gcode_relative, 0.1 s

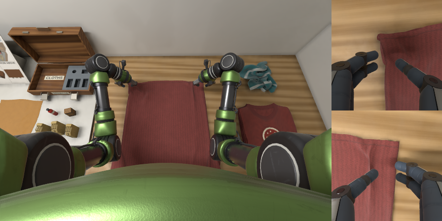R 540 -205 83, 24 0 -97, 17 -98 5, 29, tips 0 -24 146, 12 23 147, -12 23 146. L 538 210 83, 25 0 -97, -17 -99 -4, 30, tips 0 24 145, 12 -23 147, -12 -23 146. Base. Head 0 68. Camera 90 0 806, 37 0 -93, 0 -100 0

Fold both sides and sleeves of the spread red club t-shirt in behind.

T1 G91 G1 X5.0 Y-0.9 Z-2.3 A0.2 B1.1 C-0.5 S29.1
T2 G91 G1 X4.8 Y-0.1 Z-2.3 A-0.3 B1.1 C0.3 S30.0
